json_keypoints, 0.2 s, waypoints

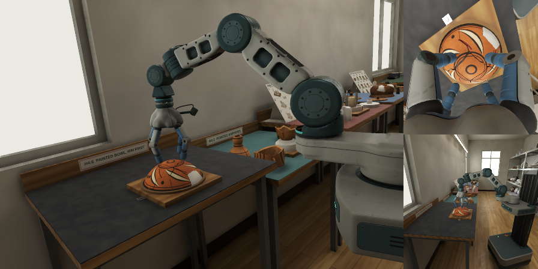R 689 -57 115, 1 2 -100, 9 100 2, 88, tips 0 -54 158, 54 0 157, 0 54 157, -54 0 158. Base. Camera 155 677 371, 47 -85 -22, -88 -46 -11
{"arm": {"points": [688.3, -59.7, 234.9, 684.5, -111.0, 113.7, 693.9, -3.1, 116.2], "thumb": [0.0, -53.6, 157.6], "index": [53.6, 0.0, 157.4], "middle": [0.0, 53.7, 157.4], "ring": [-53.6, 0.0, 157.5]}, "base": [0.0, 0.0, 0.000]}

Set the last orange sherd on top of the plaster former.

{"arm": {"points": [665.2, -57.5, 259.8, 672.2, -110.2, 139.0, 682.1, -1.2, 141.7], "thumb": [0.0, -54.1, 157.6], "index": [54.7, 0.0, 157.0], "middle": [0.0, 54.9, 157.5], "ring": [-55.1, 0.0, 157.1]}, "base": [-0.1, 0.0, 0.000]}
